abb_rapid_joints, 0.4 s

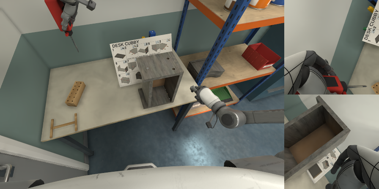R joints 33 78 -92 104 -79 -49 136, 518 -337 957, 67 3 -74, 64 48 60, 13, tips 16 29 122, 18 71 124, 7 47 80, -11 44 71. L joints 120 57 -110 97 -106 75 -130, 664 237 1304, 1 53 -85, -100 5 2, 35, tips 14 -24 134, 25 -76 136, 6 -76 135, -11 -75 131. Torso joints 887. Base. Head -5 56. Camera 127 -8 1574, 56 -5 -83, -9 -100 0
T_ROB_R: MoveAbsJ [32.8,77.8,-92.4,104.1,-79.3,-48.5,135.8], vmax, fine, tool0;
T_ROB_R: g_MoveTo 13.4;
T_ROB_R: Set_thumb [16.2,29.4,122.5];
T_ROB_R: Set_index [18.1,71.3,123.8];
T_ROB_R: Set_middle [6.5,46.8,80.0];
T_ROB_R: Set_ring [-10.5,43.6,71.4];
T_ROB_L: MoveAbsJ [119.5,56.9,-109.8,96.6,-105.5,74.7,-129.5], vmax, fine, tool0;
T_ROB_L: g_MoveTo 35.3;
T_ROB_L: Set_thumb [14.3,-24.1,133.6];
T_ROB_L: Set_index [24.8,-75.7,135.7];
T_ROB_L: Set_middle [5.9,-75.6,134.7];
T_ROB_L: Set_ring [-10.7,-75.1,131.0];
Set_torso [887.3];
Set_base [0.0,0.0,0.0];
Set_head [-5.1,55.9];

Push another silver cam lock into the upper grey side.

T_ROB_R: MoveAbsJ [42.6,76.5,-95.5,93.9,-74.1,-27.3,136.2], vmax, fine, tool0;
T_ROB_R: g_MoveTo 11.6;
T_ROB_R: Set_thumb [15.9,30.9,121.5];
T_ROB_R: Set_index [17.1,70.9,123.7];
T_ROB_R: Set_middle [6.5,46.8,80.6];
T_ROB_R: Set_ring [-10.5,43.2,71.6];
T_ROB_L: MoveAbsJ [119.7,57.0,-109.7,96.6,-105.4,74.8,-129.7], vmax, fine, tool0;
T_ROB_L: g_MoveTo 20.3;
T_ROB_L: Set_thumb [30.3,-75.1,108.6];
T_ROB_L: Set_index [21.8,-44.7,123.7];
T_ROB_L: Set_middle [6.4,-59.7,127.8];
T_ROB_L: Set_ring [-11.1,-66.2,128.3];
Set_torso [886.2];
Set_base [0.0,-0.1,0.0];
